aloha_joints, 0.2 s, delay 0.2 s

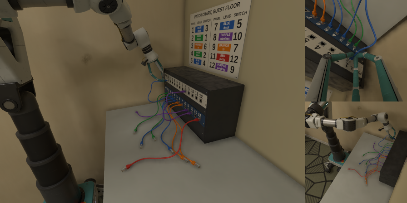R joints 98 -6 -120 76 79 -56 -8, 690 188 1011, 41 6 -91, -16 99 0, 1, tips 0 -14 199, 4 0 200, -3 1 200. Torso joints 480. Base. Camera 395 -685 1262, 22 89 -40, 96 -27 -6
[1.707, -0.112, -2.094, 1.322, 1.371, -0.979, -0.148, 0.01, 0.000, -0.014, 0.199, 0.004, 0.000, 0.200, -0.003, 0.001, 0.200, 0.480, 0.000, 0.000, 0.000]

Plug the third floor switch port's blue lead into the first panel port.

[1.702, -0.114, -2.092, 1.307, 1.376, -0.977, -0.163, 0.38, 0.000, 0.023, 0.182, -0.043, -0.025, 0.168, 0.043, -0.024, 0.168, 0.480, 0.000, 0.000, 0.000]
